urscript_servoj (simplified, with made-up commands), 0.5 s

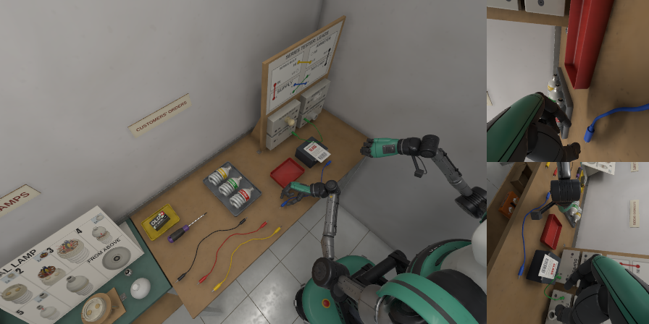R joints 23 36 -11 127 42 -77 -53, 511 -190 227, 65 -26 -72, 31 95 -6, 14, tips 15 26 125, 15 67 125, 6 43 74, -10 40 66, -21 39 59. L joints 36 9 -48 79 -33 -97 33, 544 180 43, -5 73 -68, -98 -17 -11, 14, tips 15 -26 124, 15 -68 125, 6 -44 74, -10 -41 66, -21 -40 59. Torso joints 290. Base. Camera 222 526 1053, 50 -23 -84, -47 -88 -4
right: servoj([0.4049, 0.6224, -0.1988, 2.2160, 0.7351, -1.3435, -0.9206])
right: rq_move(218)
right: set_thumb([0.015, 0.026, 0.125])
right: set_index([0.015, 0.067, 0.125])
right: set_middle([0.006, 0.043, 0.074])
right: set_ring([-0.010, 0.040, 0.066])
right: set_little([-0.021, 0.039, 0.059])
left: servoj([0.6250, 0.1588, -0.8340, 1.3808, -0.5839, -1.6940, 0.5675])
left: rq_move(217)
left: set_thumb([0.015, -0.026, 0.124])
left: set_index([0.015, -0.068, 0.125])
left: set_middle([0.006, -0.044, 0.074])
left: set_ring([-0.010, -0.041, 0.066])
left: set_little([-0.021, -0.040, 0.059])
set_torso([0.290])
set_base([0.000, 0.000, 0.0000])

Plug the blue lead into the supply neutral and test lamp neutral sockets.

right: servoj([0.4065, 0.6216, -0.2004, 2.2143, 0.7343, -1.3436, -0.9207])
right: set_middle([0.007, 0.043, 0.073])
left: servoj([0.6207, 0.1434, -0.8665, 1.2832, -0.5802, -1.6413, 0.6482])
left: rq_move(216)
left: set_thumb([0.015, -0.027, 0.124])
left: set_middle([0.006, -0.043, 0.074])
